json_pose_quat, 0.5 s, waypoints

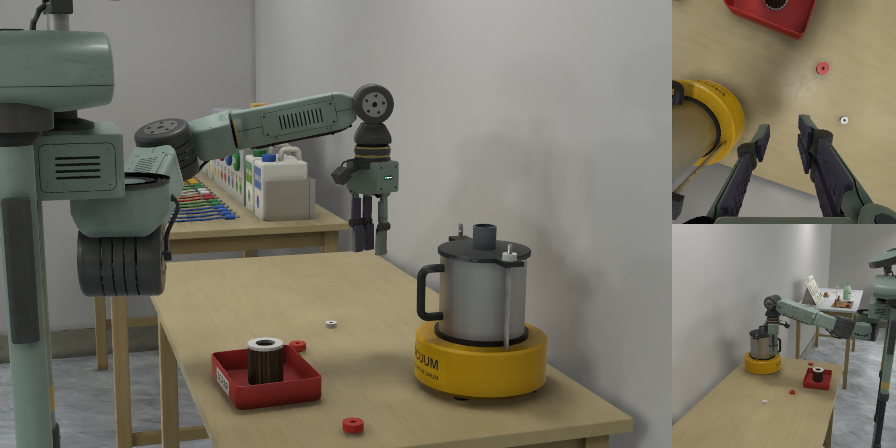R 674 287 207, 0 -1 -100, -40 92 -1, 36. Base. Camera 153 -1314 557, 27 95 -19, 96 -27 0
{"arm": {"position": [0.674, 0.287, 0.207], "rotation": [0.000, 0.202, -0.979, 0.004], "gripper": 0.036}, "base": [0.000, 0.000, 0.000]}

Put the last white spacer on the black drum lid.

{"arm": {"position": [0.652, 0.454, 0.109], "rotation": [0.001, 0.303, -0.953, -0.001]}}
